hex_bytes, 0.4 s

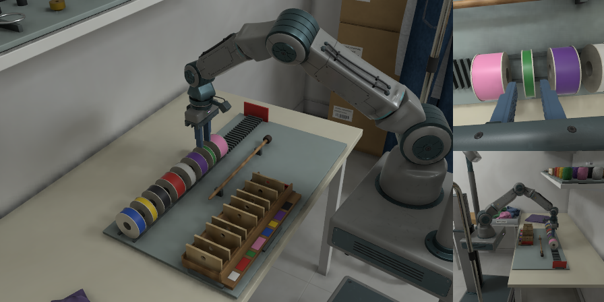R -84 783 1190, 0 100 0, -53 0 -85, 29. Base. Camera 897, -1 57 82, 100 2 0

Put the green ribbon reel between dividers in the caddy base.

7FC80C918800800800BC0800800800
